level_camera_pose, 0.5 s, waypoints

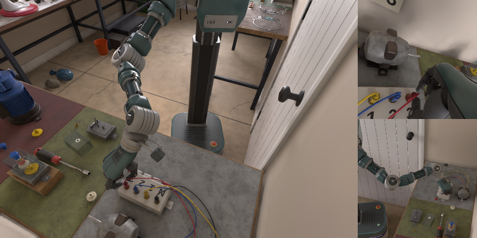R -157 593 272, 4 100 -5, -80 0 -60, 5, tips 17 32 107, 18 60 107, 6 44 68, -10 40 61, -21 40 55. Base. Camera 655, 1 74 67, 100 -2 0
R461648318504600495420500440005t500500500i500500500m500500500r500500500l500500500 B500500500

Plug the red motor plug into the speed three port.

R461640329518595476420500440014t500494500i499507500m500499506r500500504l500500505
